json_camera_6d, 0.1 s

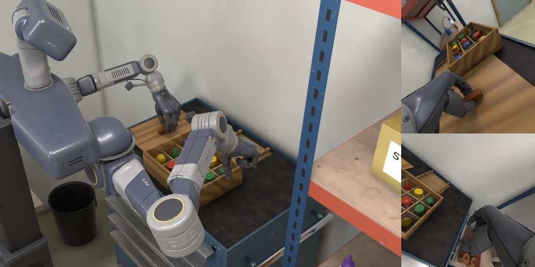R 98 101 1362, 0 81 59, 76 -38 52, 23, tips 15 20 124, 15 73 126, 7 43 74, -10 40 66, -21 39 59. L -124 -22 1843, 3 83 55, -64 -41 65, 13, tips 15 -33 124, 23 -60 125, 6 -61 125, -10 -40 63, -21 -39 57. Base. Camera 1090, 0 -81 -58
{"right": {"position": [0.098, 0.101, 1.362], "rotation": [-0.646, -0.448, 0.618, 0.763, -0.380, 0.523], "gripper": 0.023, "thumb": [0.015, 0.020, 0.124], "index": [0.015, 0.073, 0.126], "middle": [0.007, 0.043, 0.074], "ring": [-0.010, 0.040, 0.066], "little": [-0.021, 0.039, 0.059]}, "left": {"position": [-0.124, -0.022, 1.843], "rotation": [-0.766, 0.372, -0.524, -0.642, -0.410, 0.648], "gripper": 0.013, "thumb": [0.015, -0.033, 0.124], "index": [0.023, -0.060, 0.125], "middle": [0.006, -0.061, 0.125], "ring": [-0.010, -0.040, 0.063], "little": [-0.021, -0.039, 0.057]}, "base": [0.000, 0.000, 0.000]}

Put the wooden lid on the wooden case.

{"right": {"position": [0.098, 0.101, 1.361], "rotation": [-0.646, -0.448, 0.618, 0.763, -0.379, 0.523], "gripper": 0.023, "thumb": [0.015, 0.021, 0.124], "index": [0.015, 0.074, 0.126], "middle": [0.007, 0.043, 0.074], "ring": [-0.010, 0.040, 0.065], "little": [-0.021, 0.039, 0.059]}, "left": {"position": [-0.124, -0.033, 1.835], "rotation": [-0.755, 0.384, -0.531, -0.655, -0.399, 0.642], "gripper": 0.000, "thumb": [0.017, -0.054, 0.117], "index": [0.022, -0.049, 0.122], "middle": [0.006, -0.050, 0.121], "ring": [-0.010, -0.040, 0.060], "little": [-0.020, -0.040, 0.055]}, "base": [0.000, 0.000, 0.000]}
